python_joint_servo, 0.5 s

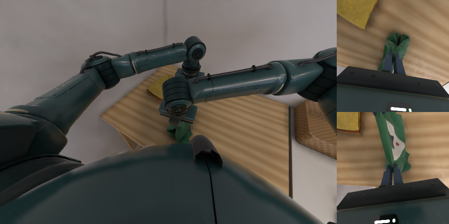R joints 93 6 -99 115 72 -89 115, 354 40 904, 33 -3 -94, -9 -100 0, 7. L joints 78 15 -77 82 77 -97 60, 496 30 902, 0 -1 -100, -7 -100 1, 7. Torso joints 357. Base. Head 14 53. Camera 102 18 1277, 59 15 -79, 25 -97 0
right.servo_j([1.629, 0.104, -1.723, 2.002, 1.252, -1.551, 2.011])
right.gripper.move(0.007)
left.servo_j([1.364, 0.266, -1.347, 1.424, 1.348, -1.695, 1.050])
left.gripper.move(0.007)
torso.move(0.357)
base.move(0.000, 0.000, 0.000)
head.move(0.248, 0.919)

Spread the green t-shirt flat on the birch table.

right.servo_j([1.624, 0.077, -1.732, 1.985, 1.237, -1.552, 2.014])
left.servo_j([1.356, 0.283, -1.349, 1.437, 1.344, -1.690, 1.045])
